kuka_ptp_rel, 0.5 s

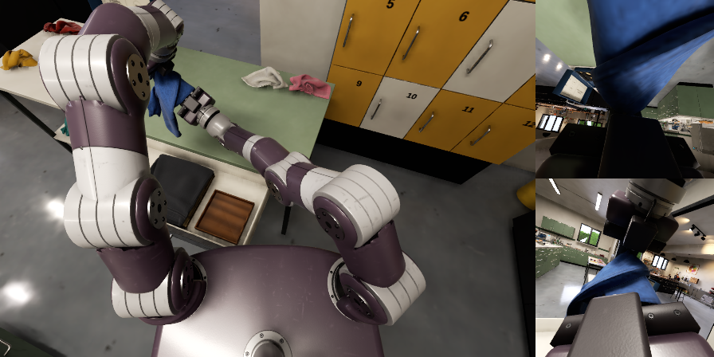R joints -37 43 74 4 160 55 168, 571 272 522, 54 76 37, 60 -65 47, 18. L joints 2 26 12 75 -44 48 -102, 603 328 538, 38 53 -76, -82 57 -1, 8. Torso joints 785. Base. Head 0 60. Camera 10 2 971, 50 0 -87, 0 -100 0

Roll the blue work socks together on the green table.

R: PTP_REL {A1 -0.70, A2 4.71, A3 -8.09, A4 2.31, A5 0.72, A6 -0.97, A7 -0.11}
R: GRIP(11.9)
L: PTP_REL {A1 0.00, A2 0.04, A3 0.26, A4 0.18, A5 -0.29, A6 -0.35, A7 0.46}
L: GRIP(6.0)
SET_torso({t1 2.9})
